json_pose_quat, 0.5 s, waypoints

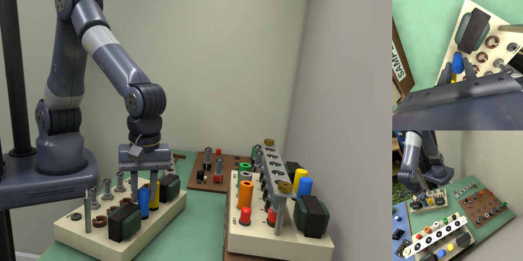R 216 -406 907, 0 0 -100, -98 20 0, 29. Base. Camera 33 -991 1255, 44 85 -29, 89 -44 7
{"arm": {"position": [0.216, -0.406, 0.907], "rotation": [0.000, 0.631, -0.776, 0.001], "gripper": 0.029}, "base": [0.000, 0.000, 0.000]}

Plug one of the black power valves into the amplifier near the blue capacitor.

{"arm": {"position": [0.215, -0.405, 0.916], "rotation": [-0.001, 0.631, -0.776, 0.001], "gripper": 0.041}}
